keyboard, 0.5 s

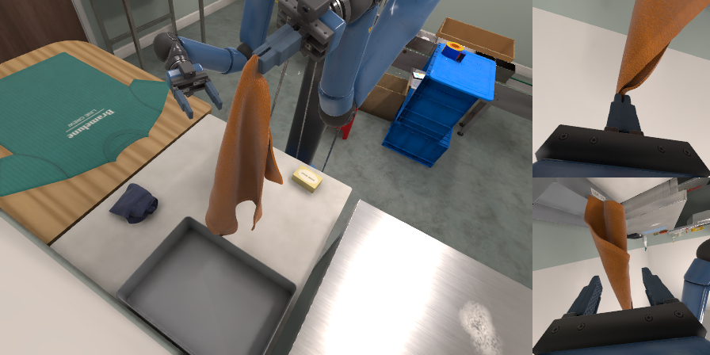R -106 468 557, 55 21 -81, 83 0 56, 70. L 20 216 374, -70 29 -65, 71 19 -68, 3. Base. Camera 800, 9 80 59, 99 -11 0

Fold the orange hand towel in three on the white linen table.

R> d2 w1 e1 L> a1 w1 i10 q17 j11 x2
